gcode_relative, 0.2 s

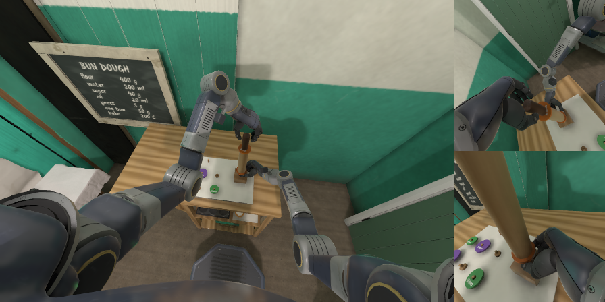R 529 -12 74, -14 73 -67, 98 18 0, 11, tips 15 30 124, 15 65 125, 6 45 63, -10 43 56, -22 42 51. L 525 -6 359, 0 0 -100, -2 100 0, 34, tips 15 -22 124, 21 -71 125, 4 -71 125, -12 -71 122, -28 -73 109. Base. Head 8 54. Camera 108 10 840, 58 8 -81, 14 -99 0

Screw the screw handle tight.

T1 G91 G1 X0.0 Y0.0 Z0.0 A0.0 B0.0 C0.0 S0.0
T2 G91 G1 X0.9 Y-1.4 Z0.0 A0.1 B0.1 C22.6 S33.8
